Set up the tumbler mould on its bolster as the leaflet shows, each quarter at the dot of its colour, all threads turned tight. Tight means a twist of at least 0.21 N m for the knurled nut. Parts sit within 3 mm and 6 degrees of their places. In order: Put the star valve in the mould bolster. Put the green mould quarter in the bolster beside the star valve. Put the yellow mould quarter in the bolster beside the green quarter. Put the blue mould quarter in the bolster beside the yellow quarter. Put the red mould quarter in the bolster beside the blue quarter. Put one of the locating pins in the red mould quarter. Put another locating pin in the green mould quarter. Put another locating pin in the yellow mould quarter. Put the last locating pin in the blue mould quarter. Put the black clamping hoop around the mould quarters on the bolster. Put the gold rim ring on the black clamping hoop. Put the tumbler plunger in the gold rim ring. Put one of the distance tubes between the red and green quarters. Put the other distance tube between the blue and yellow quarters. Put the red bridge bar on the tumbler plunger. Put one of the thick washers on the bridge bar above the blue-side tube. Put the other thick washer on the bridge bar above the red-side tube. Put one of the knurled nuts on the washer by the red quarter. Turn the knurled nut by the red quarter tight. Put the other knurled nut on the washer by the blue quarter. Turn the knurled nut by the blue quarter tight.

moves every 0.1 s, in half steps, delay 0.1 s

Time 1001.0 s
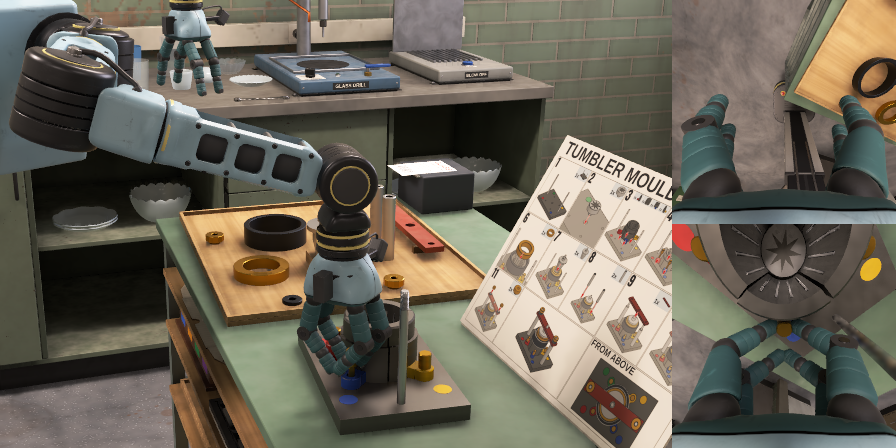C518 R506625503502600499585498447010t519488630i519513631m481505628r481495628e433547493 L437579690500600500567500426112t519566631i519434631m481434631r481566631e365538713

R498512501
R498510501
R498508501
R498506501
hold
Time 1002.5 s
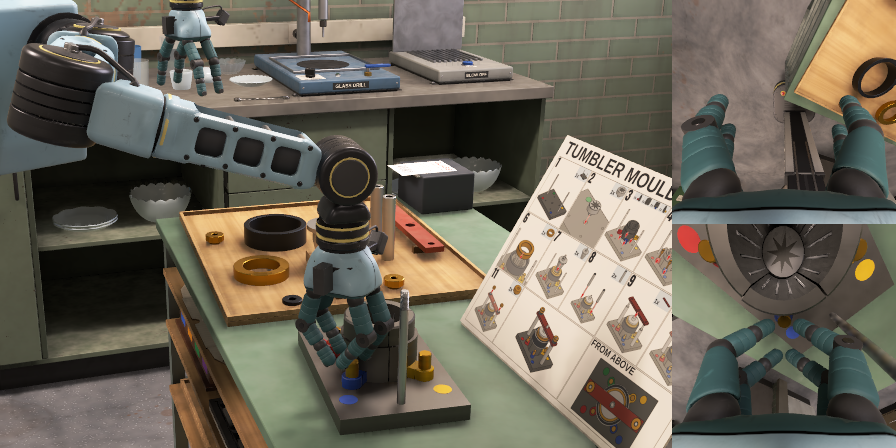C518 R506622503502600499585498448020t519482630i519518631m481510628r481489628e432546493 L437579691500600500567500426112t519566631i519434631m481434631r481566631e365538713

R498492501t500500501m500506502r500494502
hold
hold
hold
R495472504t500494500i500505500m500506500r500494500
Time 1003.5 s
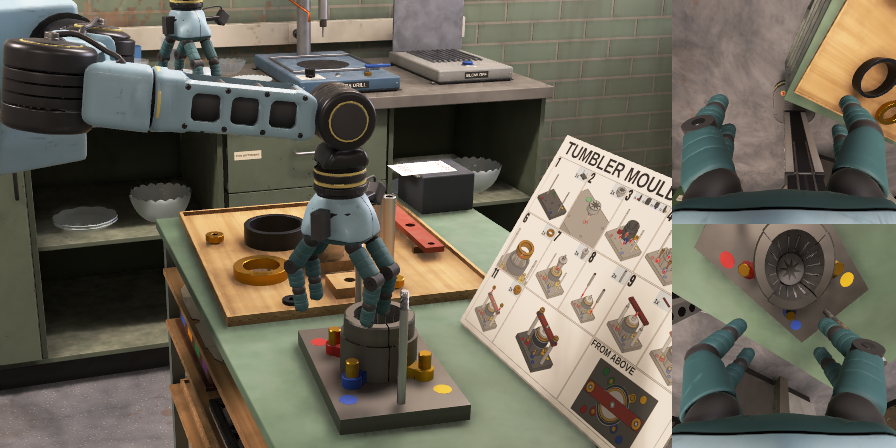C518 R505606509502600499585498447086t519447632i519550632m481549632r481451632e429543493 L437579690500600500567500426112t519566631i519434631m481434631r481566631e365538713

R466422649e529490504
R463442659i500504499e545494505
R462460666e568498512
R460470672e586502517
R459480674e606508527
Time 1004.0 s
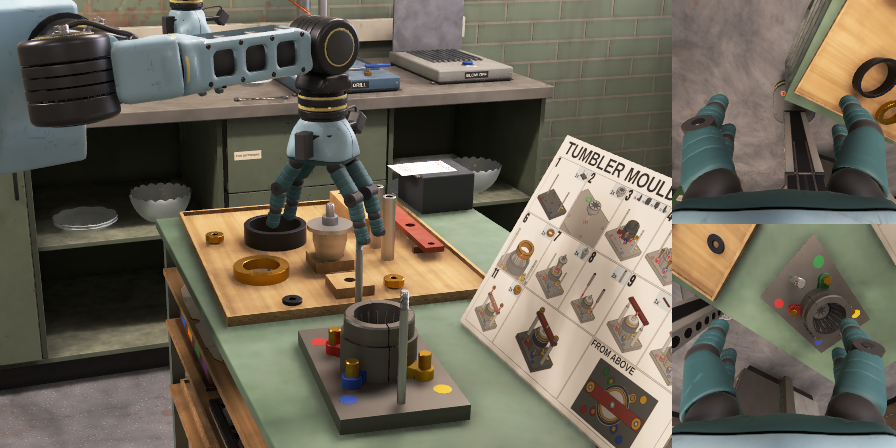C518 R500594535502600499585498448112t519435631i519566631m481566631r481434631e435542494 L437579691500600500567500426112t519566631i519434631m481434631r481566631e365538713

R460488676
R460494676
R460498676
R458500677504500503500
R458502677
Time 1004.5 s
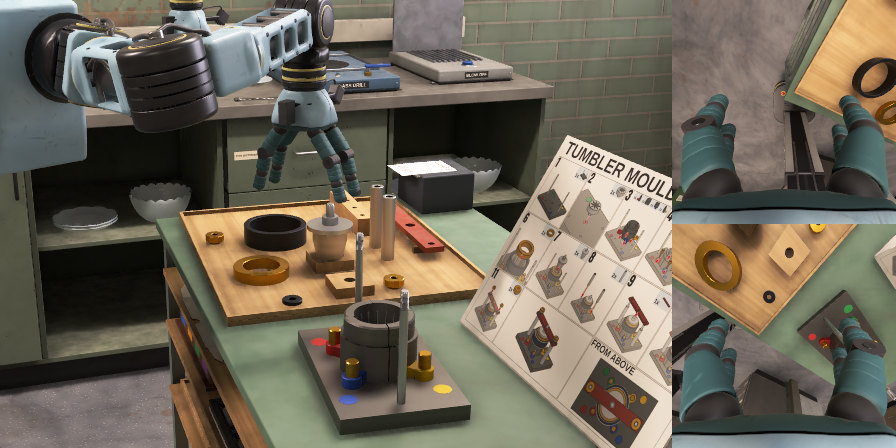C518 R493591572502600499585498448112t519435631i519566631m481566631r481434631e458544501 L437579690500600500567500426112t519566631i519434631m481434631r481566631e365538713

R458508677
R458514677503502501500
R458524677e605542670
R459532674e580542674
R461548669e557540672
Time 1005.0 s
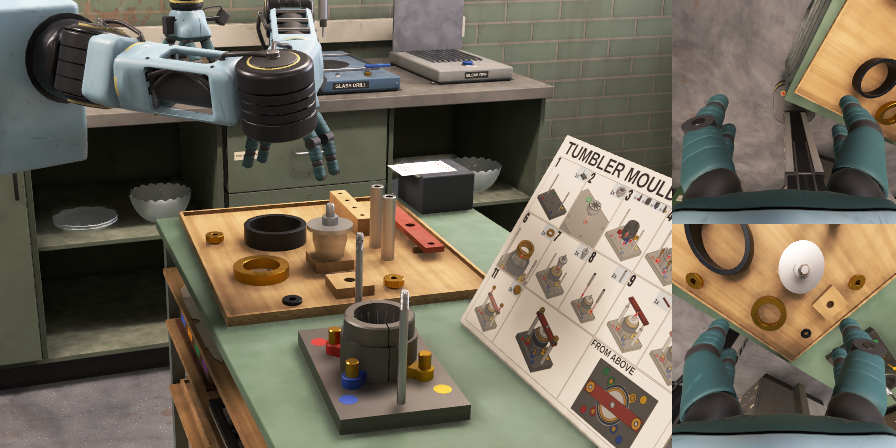C518 R486594606500600499585499447112t519435631i519566631m481566631r481434631e485552528 L437579691500600500567500426112t519566631i519434631m481434631r481566631e365538713

R462564662e536540664
R464586643
R468602624
R476608589
R482606560
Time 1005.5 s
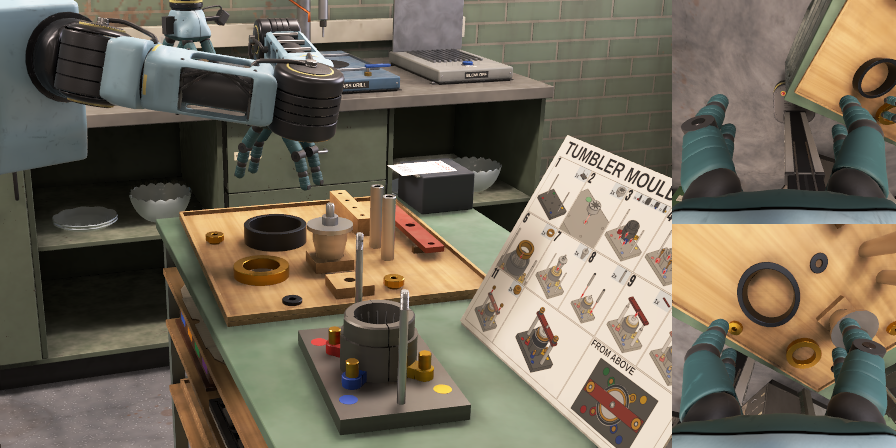C518 R480608635500600499585499447112t519435631i519566631m481566631r481434631e493560559 L437579691500600500567500426112t519566631i519434631m481434631r481566631e365538714

R489590534
R492570517503500501500
R496544506
hold
R497510499
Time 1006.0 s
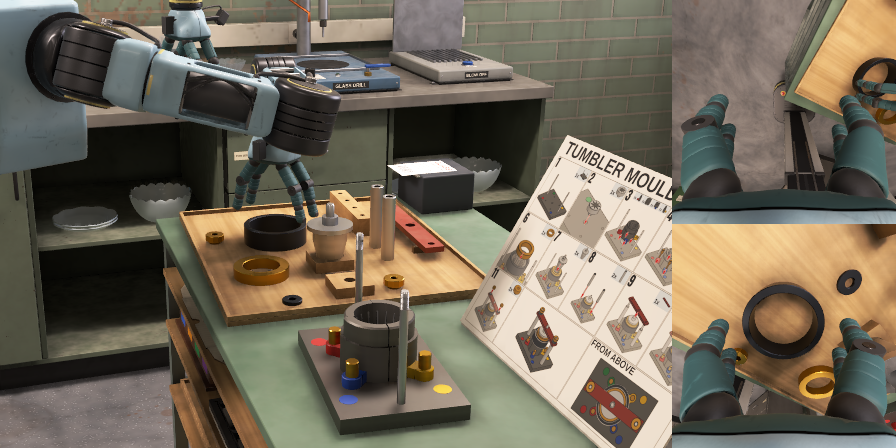C518 R478623641500600499585500447112t519435631i519566631m481566631r481434631e491567566 L437579691500600500567500426112t519566631i519434631m481434631r481566631e365538714

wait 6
R499498498
hold
hold
R500514500
R498530501
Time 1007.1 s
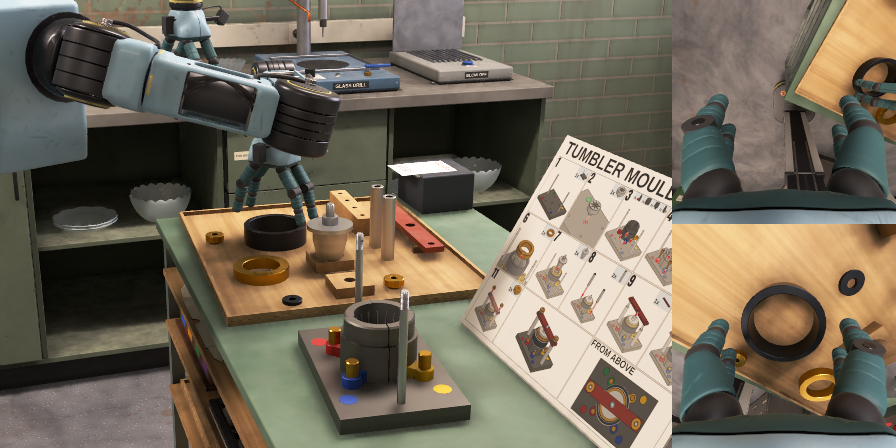C518 R478624641500600500585500447112t519435631i519566631m481566631r481434631e491567566 L437579691500600500567500426112t519566631i519434631m481434631r481566631e365538714

R498542501
R498542501
R497534499
R499522498501500497500
R499512498
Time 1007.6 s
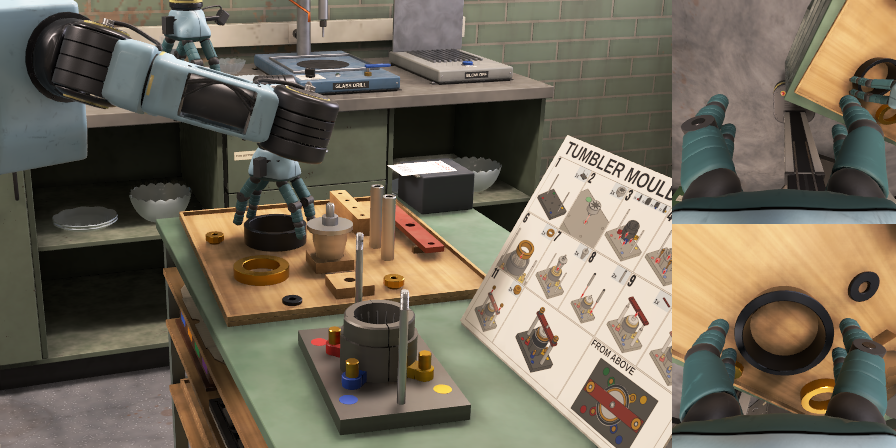C518 R478631642499600500585500447112t519435631i519566631m481566631r481434631e490570566 L437579691500600500567500426112t519566631i519434631m481434631r481566631e365538714

hold
hold
hold
hold
Rt500512500i500488500m500488500r500512500
hold
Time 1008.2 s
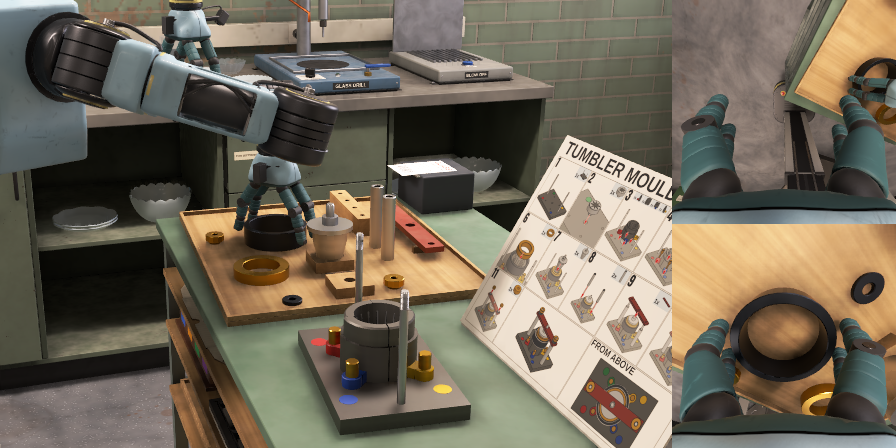C518 R479632642500600500585500447112t519435631i519566631m481566631r481434631e490570566 L437579691500600500567500426112t519566631i519434631m481434631r481566631e365538714

R498498501t500511500i500489500
Rt500501501i500497501m500497501r500503501
Rt500511503i500481504m500480504r500519504
Rt500522503i500465503m500464503r500535503
Rt500526502i500460501m500459501r500540501
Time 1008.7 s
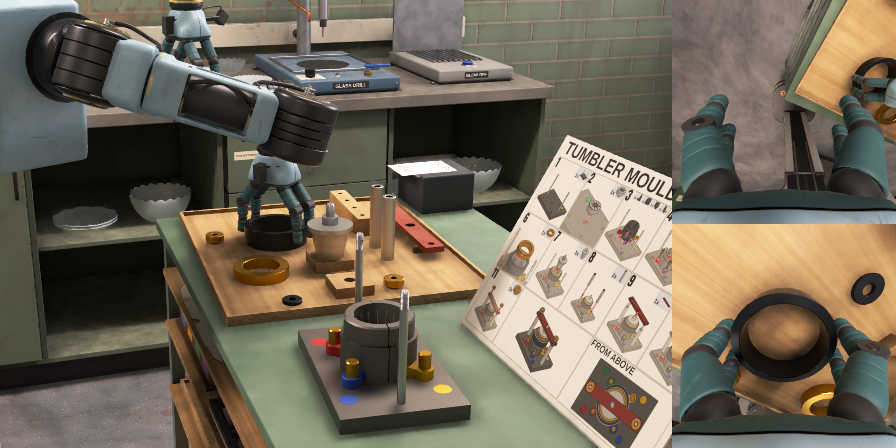C518 R479632642500600500585500447098t519443632i519557632m481557632r481443632e490570566 L437579691500600500567500426112t519566631i519434631m481434631r481566631e365538714

hold
R499496498
R498474496500502500500
R498448492
R501408475500508500500
R504378452500516500500
R506370420500528500500
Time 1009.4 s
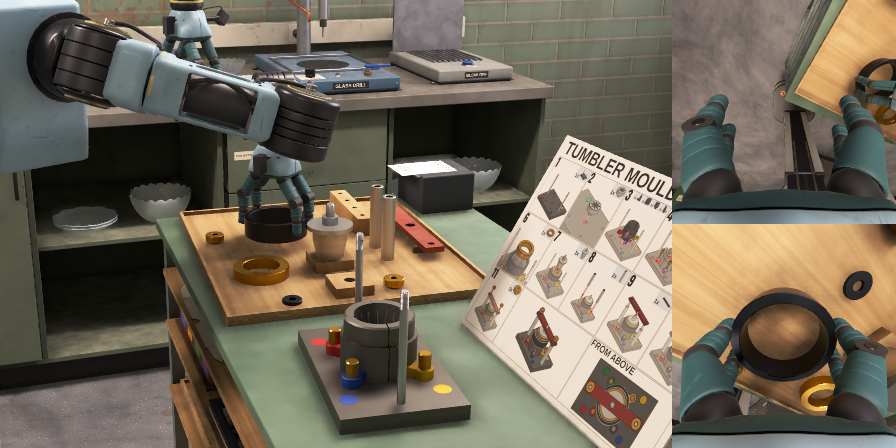C518 R479627641500600500584500446096t519444632i519556632m481556632r481443632e491568565 L437579691500600500567500426112t519566631i519434631m481434631r481566631e365538714

R510380389500538500500
R513400363498546501500
R516418346498552501500
R519432338498556501500
R519442334498558501500
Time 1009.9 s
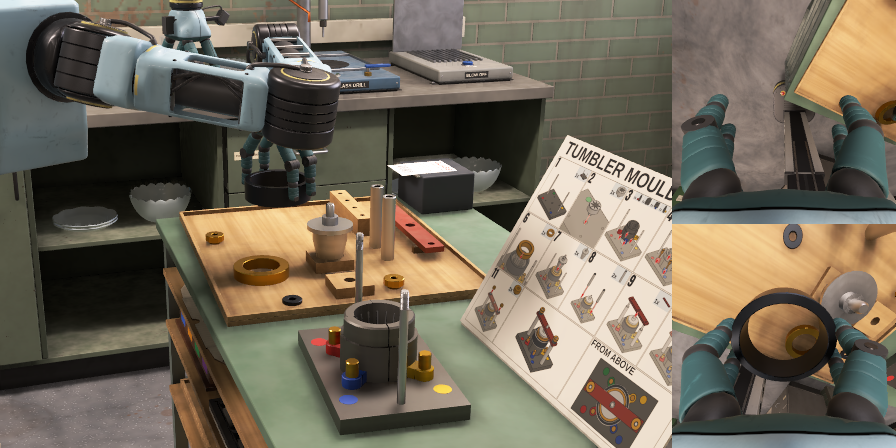C518 R481605620500600501568500427096t520444632i519556632m481556632r481443632e491559544 L437579691500600500567500426112t519566631i519434631m481434631r481566631e365538714

R523448334498558501500
R526450335498558501500
R533452336497560499500
R537450336497560499500e371456386
R545450339497560499500
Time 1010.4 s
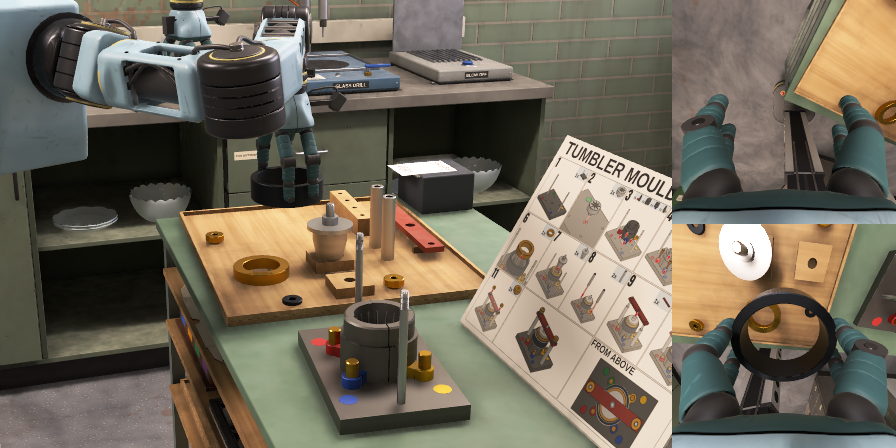C518 R487596588500600501535501406096t520444632i519556632m481556632r481443632e473547513 L437579690500600500567500426112t519566631i519434631m481434631r481566631e365538714

R551450341498560501500
R559452344498560501500
R564452346498560501500
R570456345498558501500
R574466348497558499500e458492487
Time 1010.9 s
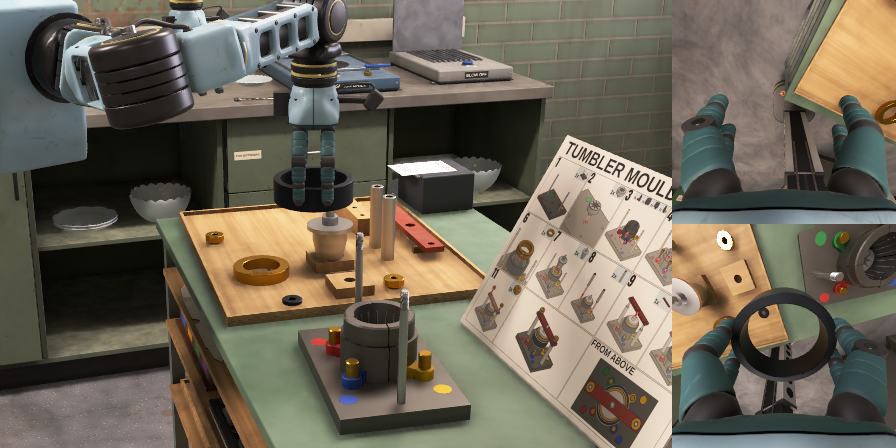C518 R498587558500600501496501400096t520444632i519556632m481556632r481443632e450542498 L437579690500600500567500426112t519566631i519434631m481434631r481566631e365538714

R575488350497558499500e472496491
R573518355497558499500e485496496
R563556375497550499500e495500498
R548586400497540499500e500500500
R530600433497526499500e504506500
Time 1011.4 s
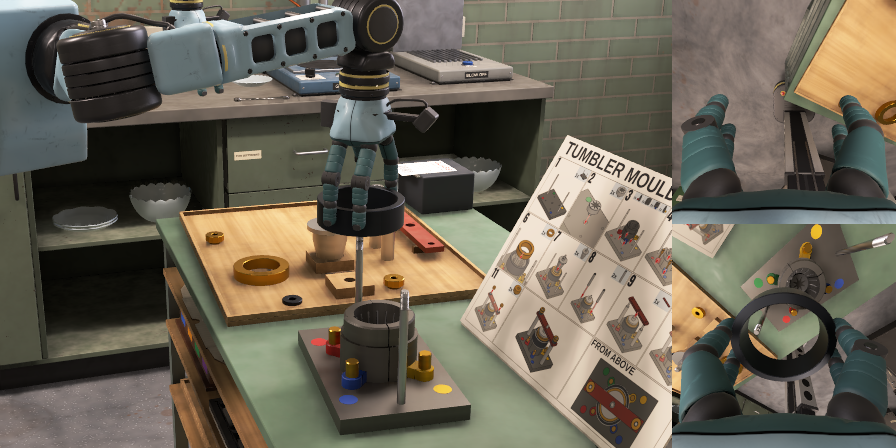C518 R513588530499600501459500409096t520444632i519556632m481556632r481443632e444540496 L437579690500600500567500426112t519566631i519434631m481434631r481566631e365538714

R515600457497516499500e507508501
R507582477
R501562488
R497536495
hold
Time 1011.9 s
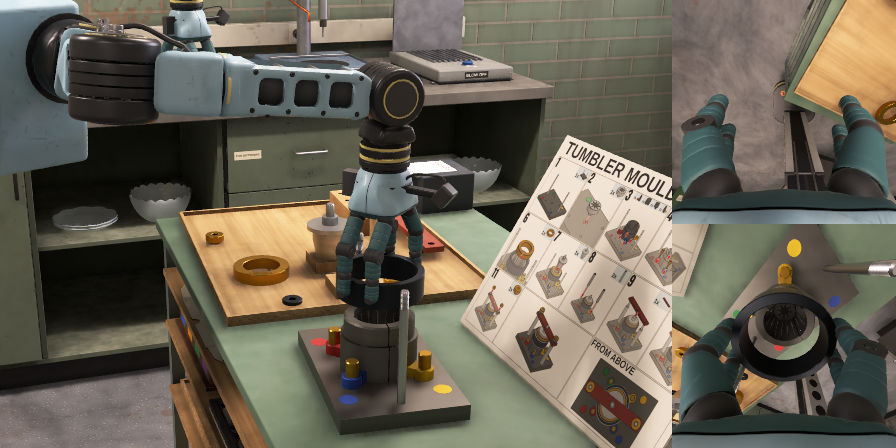C518 R517606521499600500448500414096t520444632i519556632m481556632r481443632e445542496 L437579690500600500567500426112t519566631i519434631m481434631r481566631e365538714

hold
R496496500
hold
Rt498525501i501462500m501461500r501539500
Ri501462500m501461500r501539500
Ri501462500m501461500r501539500
Ri501462500m501461500r501539500
Ri501462500m501461500r501539500
R495492503i501462500m501461500r501539500
Ri501462500m501461500r501539500
Ri501462500m501461500r501539500
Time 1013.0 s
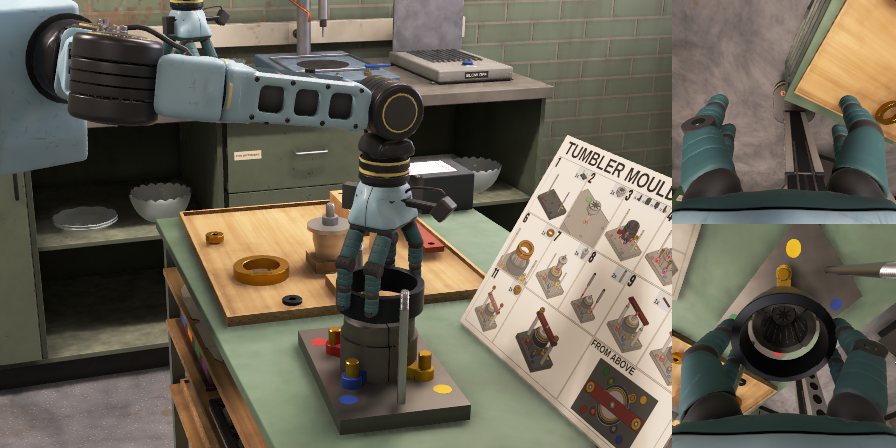C518 R517609520499600500448500415096t519444632i519556632m481556632r481443632e445542496 L437579690500600500567500426112t519566631i519434631m481434631r481566631e365538714

Ri501462500m501461500r501539500
Ri501462500m501461500r501539500
Ri501462500m501461500r501539500
Ri501462500m501461500r501539500
Ri501462500m501461500r501539500
R496494500i501462500m501461500r501539500
R496500497i501462500m501461500r501539500
R496504497i501462500m501461500r501539500
R496508497i501462500m501461500r501539500
R497508499i501462500m501461500r501539500
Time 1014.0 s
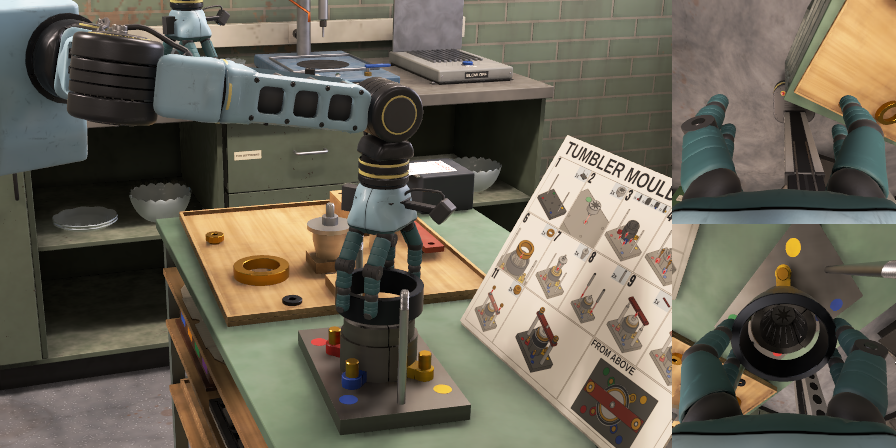C518 R517610520499600500448499415096t519444632i519556632m481556632r481443632e445542496 L437579690500600500567500426112t519566631i519434631m481434631r481566631e365538714

R498508501i501462500m501461500r501539500
R496508502i501462500m501461500r501539500
R496510500i501462500m501461500r501539500
R496510500i501462500m501461500r501539500
R496510500i501462500m501461500r501539500
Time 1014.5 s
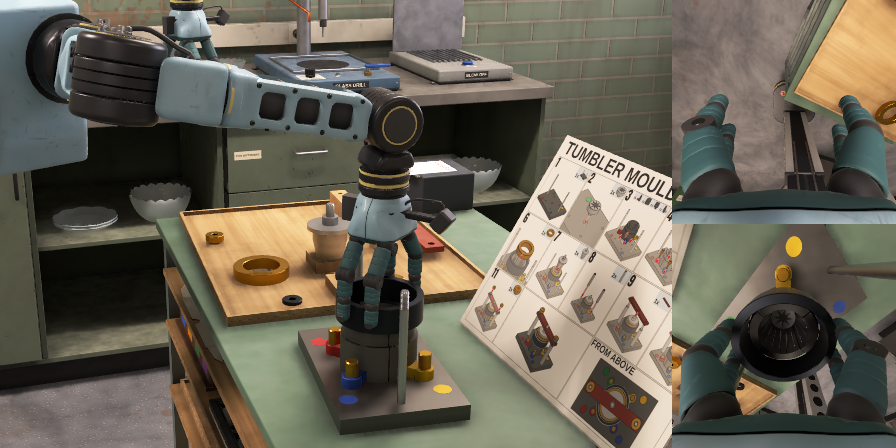C518 R517613520499600500448500415096t519444632i519556632m481556632r481443632e446542496 L437579690500600500567500426112t519566631i519434631m481434631r481566631e365538714

R496508500i501462500m501461500r501539500
R496508500i501462500m501461500r501539500
R496508500i501462500m501461500r501539500
R498508501i501462500m501461500r501539500
R498506501i501462500m501461500r501539500
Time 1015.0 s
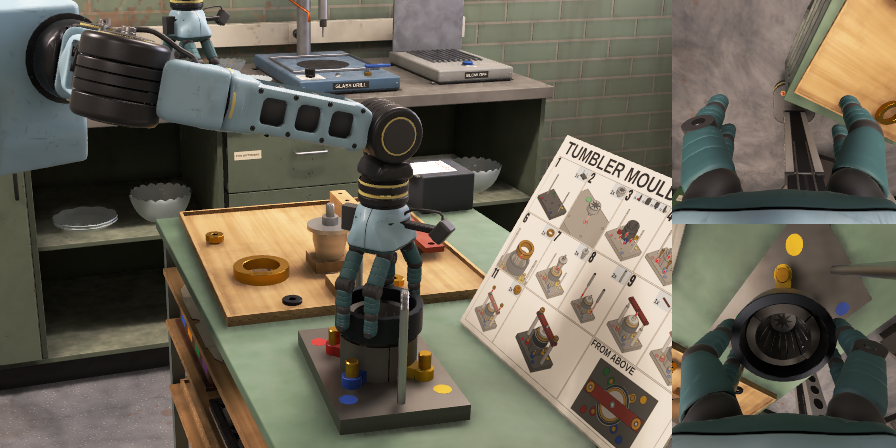C518 R517616520499600500448500415096t519444632i519556632m481556632r481443632e446542497 L437579690500600500567500426112t519566631i519434631m481434631r481566631e365538714

R496504502
R496502500
hold
hold
hold
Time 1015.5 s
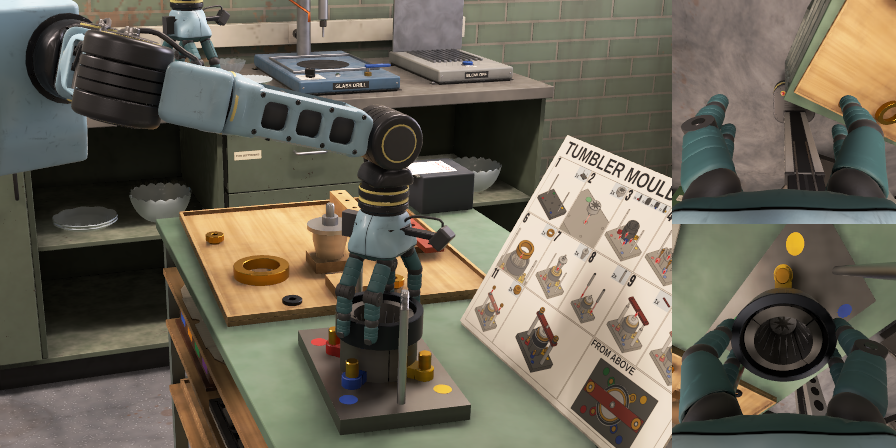C518 R517618520499600500448500415096t519444632i519556632m481556632r481443632e447542497 L437579690500600500567500426112t519566631i519434631m481434631r481566631e365538714

Rt499520502i501469502m501468502r501532502
Rt500507501i500489502m500488502r500512502
R496476502t500499500i500501500m500501500r500499500
R496454500t500497500i500503500m500503500r500497500
R496440500t500495500i500504500m500504500r500495500
R496442500t500493500i500506500m500506500r500494500e492500497
R496460500
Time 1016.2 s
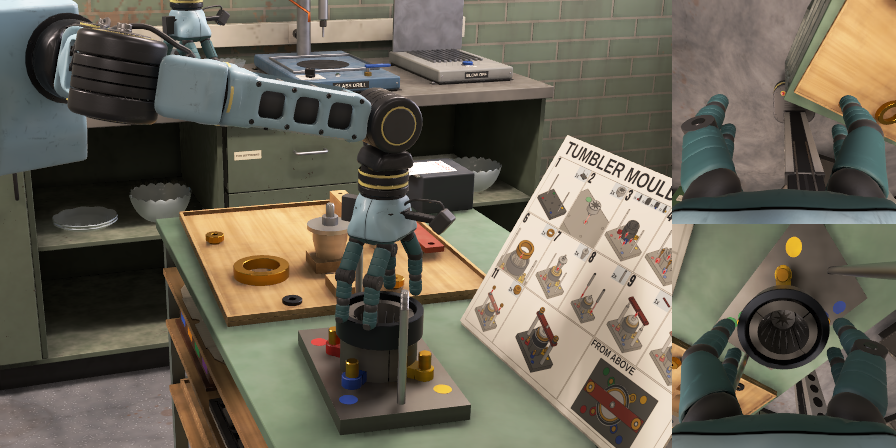C518 R517613520500600500448500415103t519441632i519559632m481560632r481440632e446541496 L437579690500600500567500426112t519566631i519434631m481434631r481566631e365538714

Ri500503499m500503499
Rr500499499
Ri500501499
hold
R496498502m500501500
hold
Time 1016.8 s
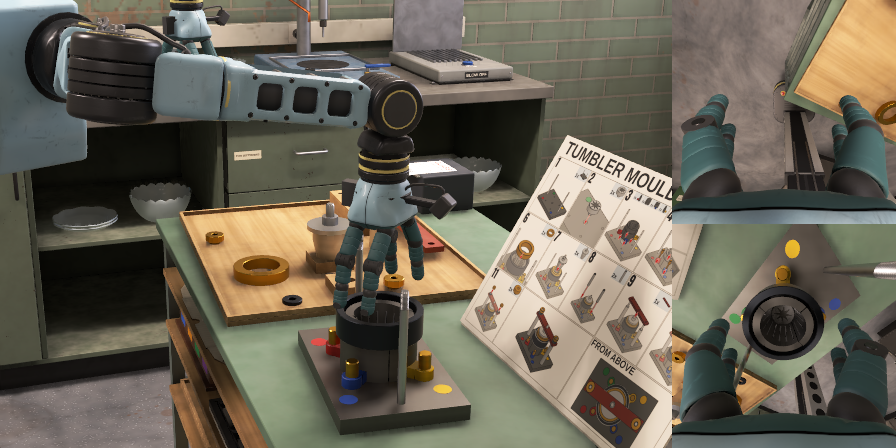C518 R517608520500600500448500415112t519435632i519565631m481564631r481435631e445541496 L437579690500600500567500426112t519566631i519434631m481434631r481566631e365538714

hold
R500500500
hold
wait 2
R496474502t499504500i500495500m500495500r500505500
R494448505499498498500
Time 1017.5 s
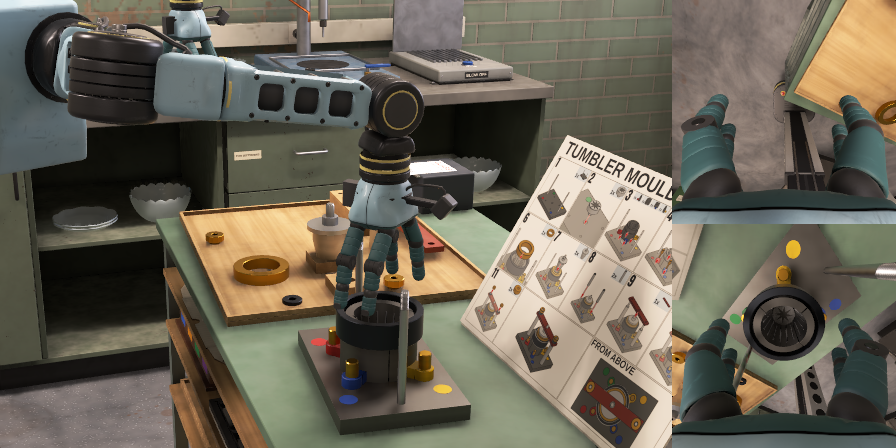C518 R517608520499600500448500415112t519435632i519565631m481565631r481435631e446542496 L437579690500600500567500426112t519566631i519434631m481434631r481566631e365538714

R484416523499490498500i500495500r500505500
R471400547500478500500t500503500i500495500m500496500r500505500e493494499
R453418584500462500500t500504500i500496500m500496500r500504500e495502498
R438450616500448500500m500496500
R427486636500438500500t500500499i500499500m500499500r500501500
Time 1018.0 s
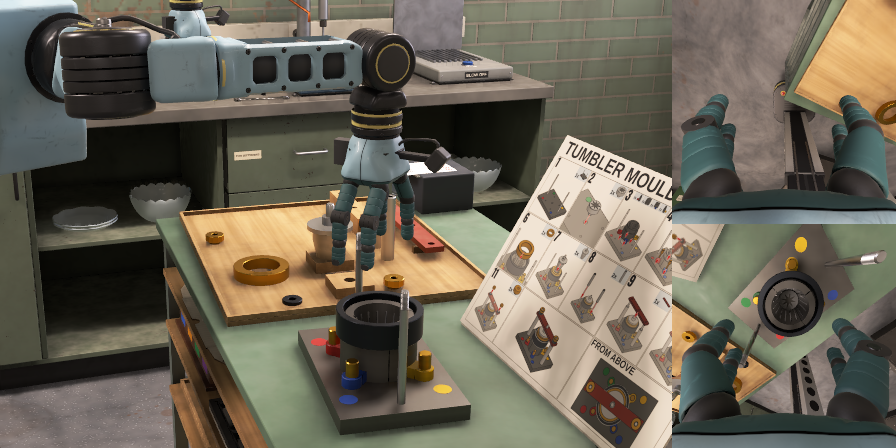C518 R514595526500600500456500410101t518441632i519558631m481559631r481442631e444540496 L437579690500600500567500426112t519566631i519434631m481434631r481566631e365538714

R423510645501434502500t500505501i500489502m500490502r500511502
R420522649501432502500t500501500i500499500m500499500r500501500e541510512
R416528650503430501500t500507501i500489501m500489501r500511501e556514520
R416530650503430501500t500499499i500504499m500503499r500495499e570518527
R416530650503430501500e588520540
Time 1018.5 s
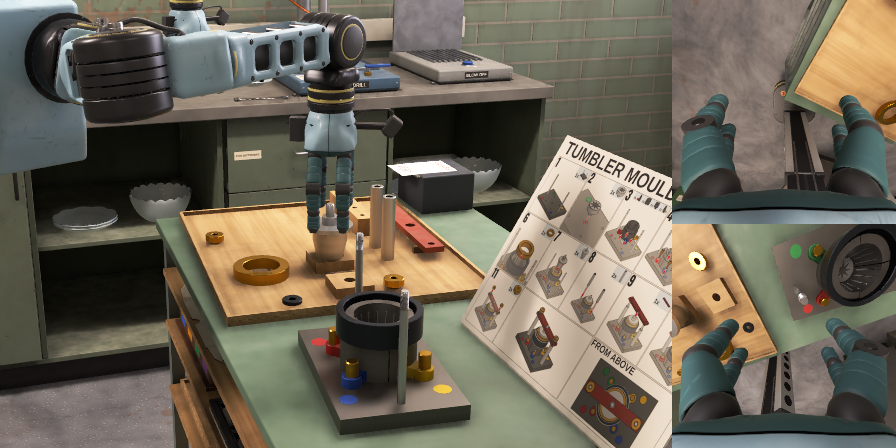C518 R501595554501600499498499400091t518445632i519552632m481553632r481448632e449541497 L437579691500600500567500426112t519566631i519434631m481434631r481566631e365538713

R416530650503430501500
R416532650501430502500i500504499r500497499
R418540649503432501500
R421552641504434503500
R430574624504444503500
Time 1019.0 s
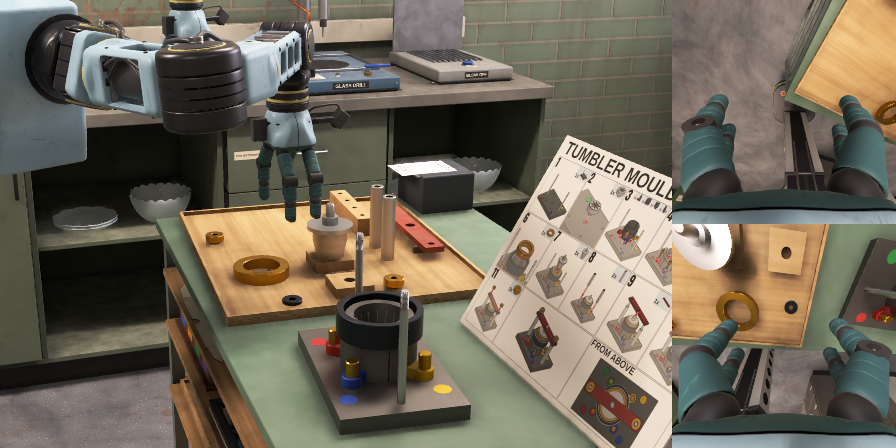C518 R486601583501600499543498410096t518444631i519556631m481555632r481444631e469547509 L437579690500600500567500426112t519566631i519434631m481434631r481566631e365538713

R442596598503454501500e575550597
R460606565503470501500
R475602536
R485586516
R491566504502496499500
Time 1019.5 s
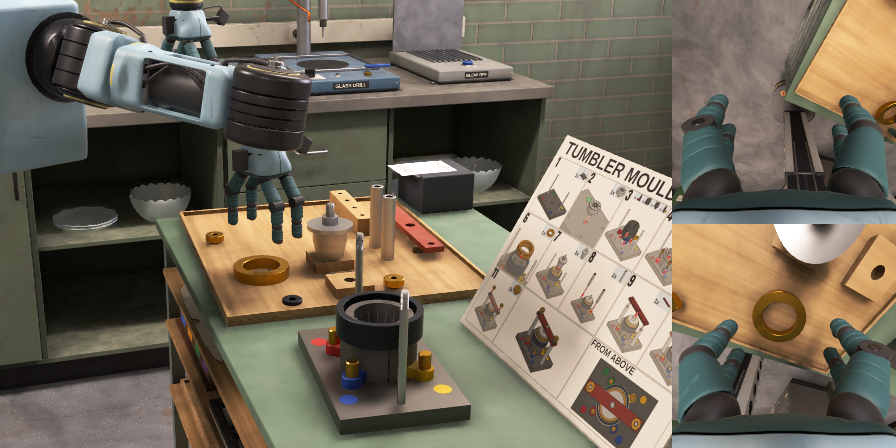C518 R476619601500600499567500426096t518444631i519556631m481555632r481444631e483556525 L437579691500600500567500426112t519566631i519434631m481434631r481566631e365538714

R494542501
hold
hold
hold
hold
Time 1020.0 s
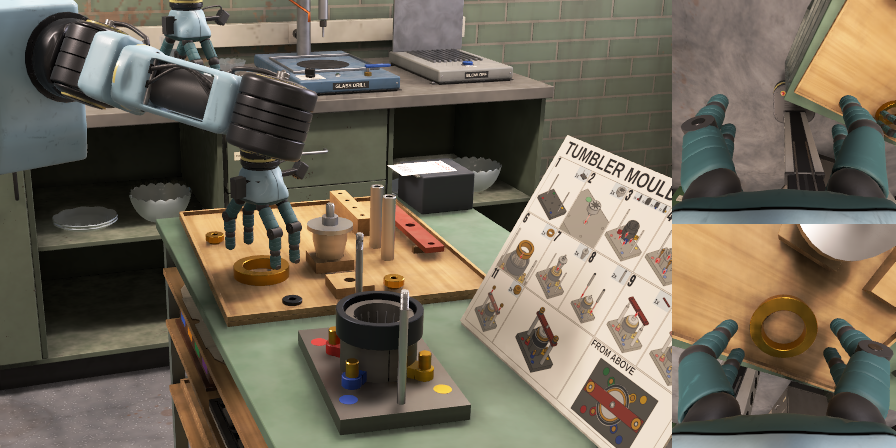C518 R475627602500600500568500427096t518444631i519556631m481555632r481444631e484558527 L437579691500600500567500426112t519566631i519434631m481434631r481566631e365538714

hold
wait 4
R496512497
R496524497
R496534497
R497534499
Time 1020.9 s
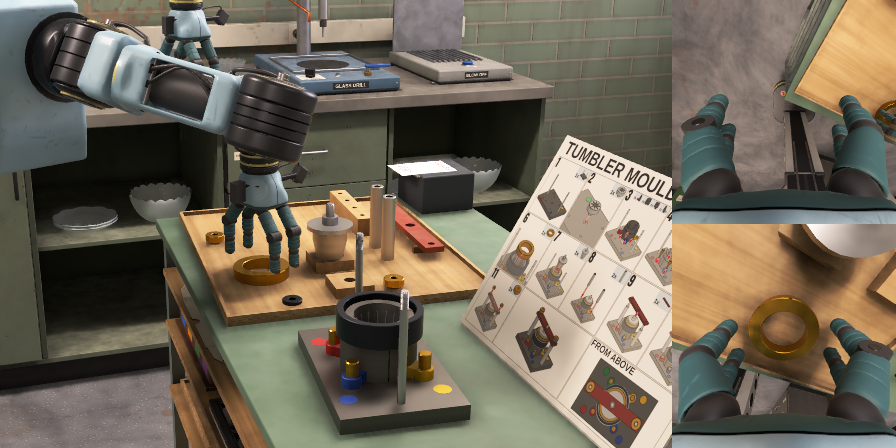C518 R475630601500600500568500427096t518444631i519556631m481555632r481444631e484559527 L437579691500600500567500426112t519566631i519434631m481434631r481566631e365538713

R497526499
R497518499
hold
hold
hold
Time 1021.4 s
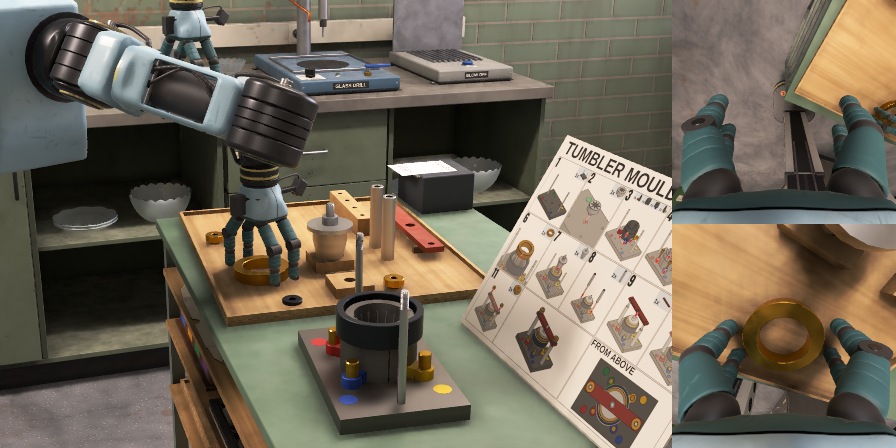C518 R475634601500600500568500427096t518444631i519556631m481555632r481444631e484560528 L437579691500600500567500426112t519566631i519434631m481434631r481566631e365538713

hold
Rt500512500i500488500m500489499r500512500
hold
R498498501t500512500i500488500m500489500r500512500
R498498501500502500500t501500500i500499500m500499500r500501500
Rt500507501i500488501m500488501r500512501
Rt500517500i500473499m500474499r500525499
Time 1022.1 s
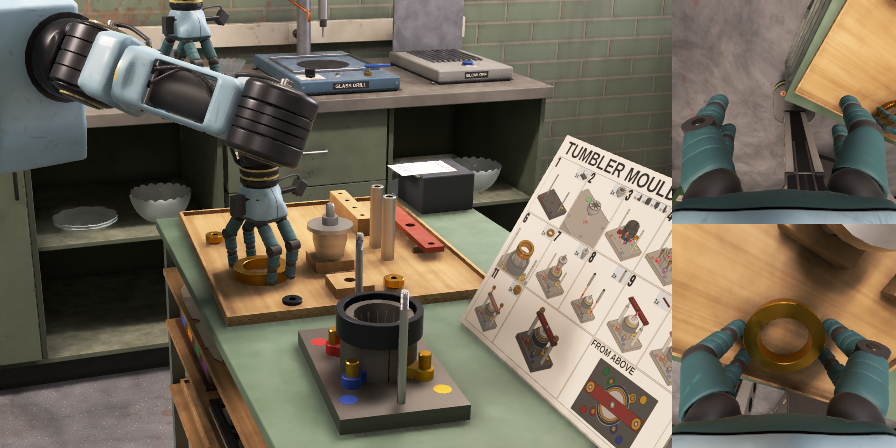C518 R475634602500600500568500427078t518453631i519548631m481548631r481453631e484561528 L437579691500600500567500426112t519566631i519434631m481434631r481566631e365538713

Rt500524498i500464495m500464495r500535495
Rm500466495
R497496499
R499474498
R500444496t499521498
R506402490500506500500
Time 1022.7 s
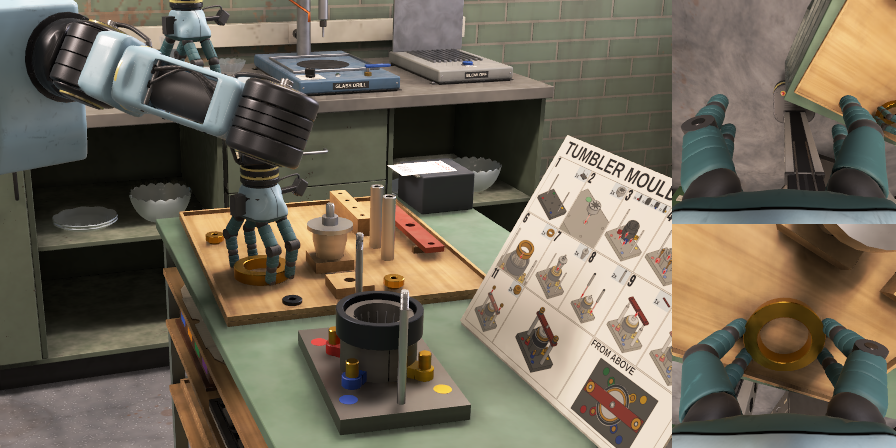C518 R475634602500600500567500426075t519455631i519546631m481545632r481455632e484560528 L437579691500600500567500426112t519566631i519434631m481434631r481566631e365538713

R514368478500512500500
R529354459500524500500
R545354437500536500500
R564372412500550500500
R580392393500560500500
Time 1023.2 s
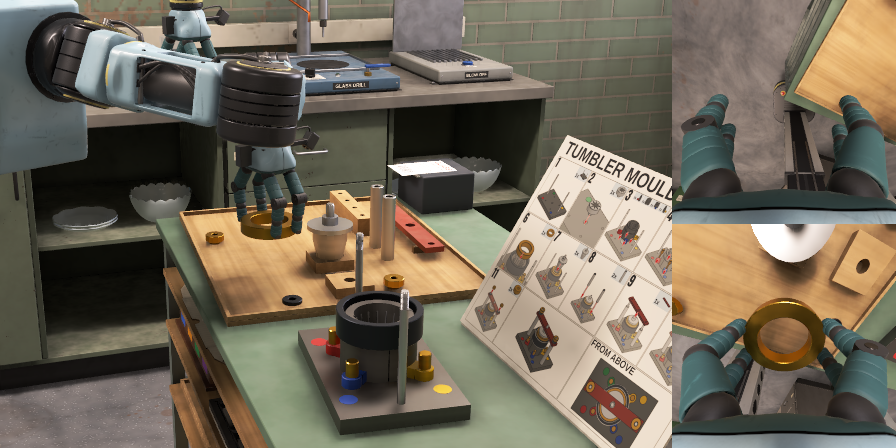C518 R480611596500600500559500420075t519455631i519546631m481545632r481455632e479552520 L437579691500600500567500426112t519566631i519434631m481434631r481566631e365538714

R591418379500570500500e417466422
R595436369498576501500e416474431
R594448362498580501500e422484444
R591452355497580499500e427484453
R584456350499582498500e434488463
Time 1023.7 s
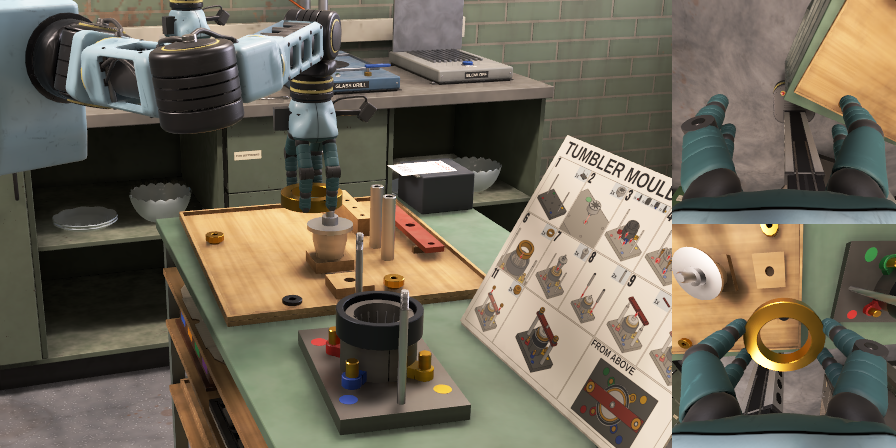C518 R495596576500600501523501403075t519455631i519546631m481545632r481455632e463545505 L437579690500600500567500426112t519566631i519434631m481434631r481566631e365538713

R577456344499582498500
R569456341499582498500
R560456337497582499500
R552456334497582499500e465494486
R545458333497580499500
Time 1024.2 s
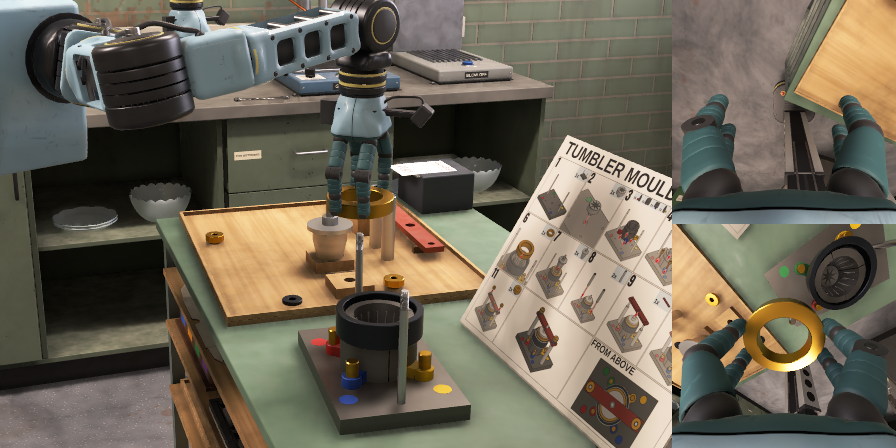C518 R513588544500600501464501407075t519455631i519546631m481545632r481455632e451542498 L437579690500600500567500426112t519566631i519434631m481434631r481566631e365538714

R539464335497578499500
R533472341497576499500
R527488357497568499500
R522502379497558499500
R514516414497540499500
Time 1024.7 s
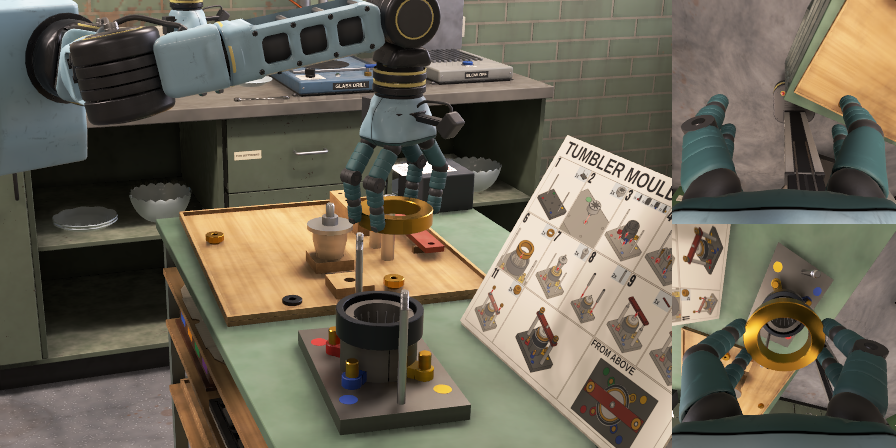C518 R521582513500600501423500436075t519455631i519546631m481545632r481455632e447541497 L437579690500600500567500426112t519566631i519434631m481434631r481566631e365538714

R508526443497526499500
R502520471497514499500
R499510485
hold
hold
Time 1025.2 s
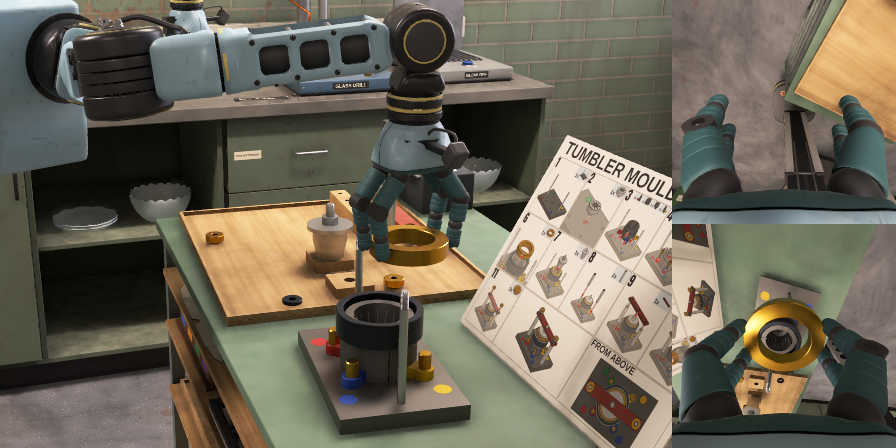C518 R524587501500600500412500452075t519455631i519546631m481545632r481455632e447540497 L437579690500600500567500426112t519566631i519434631m481434631r481566631e365538714

R496496500i501465495m501466495r501533495
Ri501465495m501466495r501533495
Ri501465495m501466495r501533495 B500501500
Ri501465495m501467495r501533495 B504509500
Ri501465495m501467495r501533495 B510523500
Ri501465495m501466495r501533495 B516536500
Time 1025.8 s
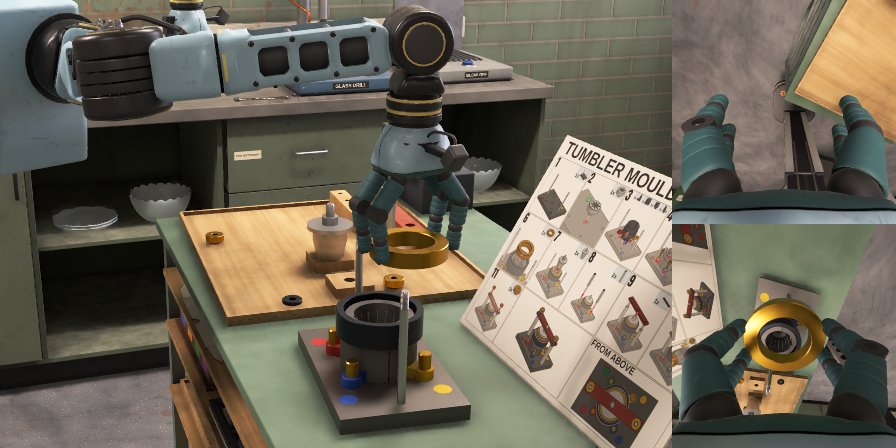C518 R524587501500600500412500453075t519455631i519546631m481545632r481455632e447540498 L437579691500600500567501426112t519566631i519434631m481434631r481566631e364538715

Ri501465495m501466495r501533495 B518541501
Ri502465495m502466495r502533495 B516536501
Ri502465495m502467495r502533495 B510523501
Ri502465495m502467495r502533495
Ri502465495m502466495r502533495
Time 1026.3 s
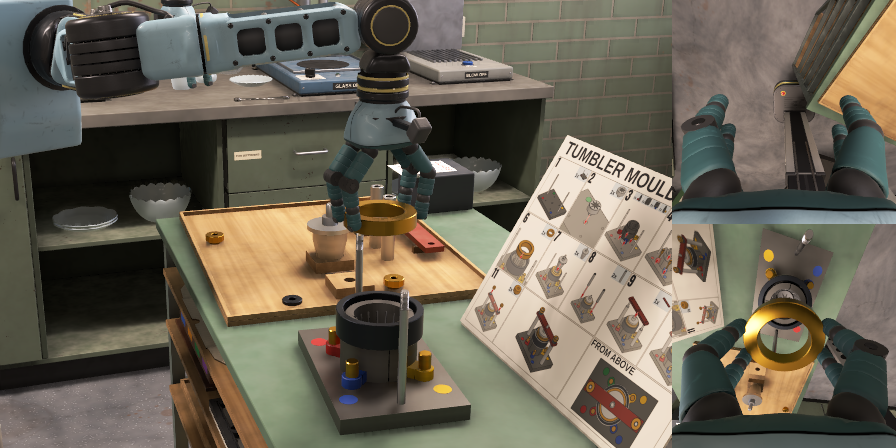C518 R516585524500600499412500452075t519455631i519546631m481545632r481455632e441540517 L429580713500600499568499426112t519566631i519434631m481434631r481566631e358538733

Ri502465495m502466495r502533495
Ri502465495m502467495r502533495
Ri502465495m502467495r502533495
Ri502465495m502467495r502533495
Ri502465495m502467495r502533495
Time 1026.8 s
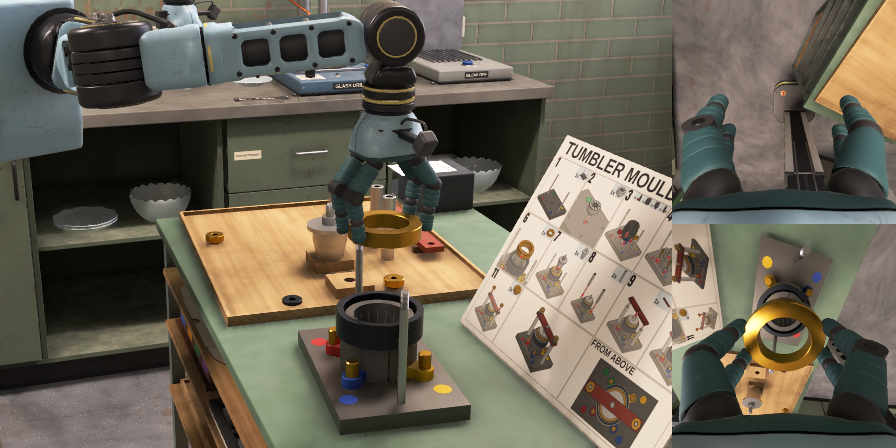C518 R518587520500600500412500452075t519455631i519546631m481545632r481455632e441540516 L431579709500600500567500426112t519566631i519434631m481434631r481566631e358538732

Ri502465495m502467495r502533495
Ri502465495m502467495r502533495
Ri502465495m502467495r502533495
Ri502465495m502467495r502533495
Ri502465495m502467495r502533495
